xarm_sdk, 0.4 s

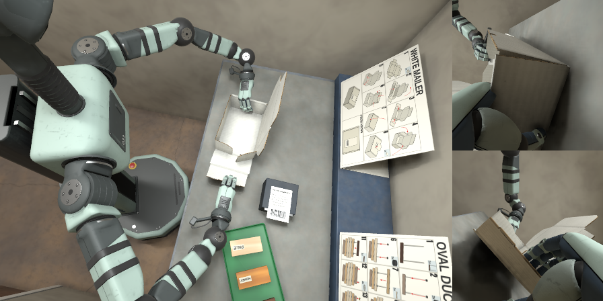R 425 -183 886, 26 56 -79, 32 72 62, 51, tips 12 6 105, 17 70 106, 4 70 105, -11 71 102. L 581 165 832, 30 -37 -88, 49 85 -19, 11, tips 14 -31 103, 18 -55 105, 3 -54 105, -11 -55 102. Base. Camera 347 -388 1744, 11 37 -92, 99 -16 5
right.set_servo_cartesian([425.1, -182.6, 885.6, 142.0, 0.3, 155.7])
right.set_gripper_position(541)
right.move_thumb(12.5, 6.3, 104.7)
right.move_index(17.5, 70.4, 105.5)
right.move_middle(3.5, 70.0, 105.2)
right.move_ring(-10.6, 71.3, 102.0)
left.set_servo_cartesian([581.3, 165.0, 832.0, -167.5, 26.2, 155.8])
left.set_gripper_position(112)
left.move_thumb(14.3, -31.4, 102.7)
left.move_index(18.2, -54.9, 105.3)
left.move_middle(3.2, -54.2, 104.7)
left.move_ring(-10.9, -55.4, 102.2)
base.move(0.0, 0.0, 0.0)

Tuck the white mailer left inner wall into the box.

right.set_servo_cartesian([425.9, -182.2, 885.2, 142.0, 0.4, 155.5])
right.set_gripper_position(550)
right.move_thumb(12.5, 7.3, 104.7)
right.move_index(17.4, 71.7, 105.5)
right.move_middle(3.6, 71.2, 105.2)
right.move_ring(-10.5, 72.6, 102.0)
left.set_servo_cartesian([576.9, 166.9, 813.6, -167.3, 27.4, 155.7])
left.set_gripper_position(142)
left.move_thumb(13.1, -26.9, 104.7)
left.move_index(17.2, -53.0, 105.3)
left.move_middle(3.2, -53.2, 105.6)
left.move_ring(-10.9, -53.4, 102.2)
base.move(0.1, 0.0, 0.0)
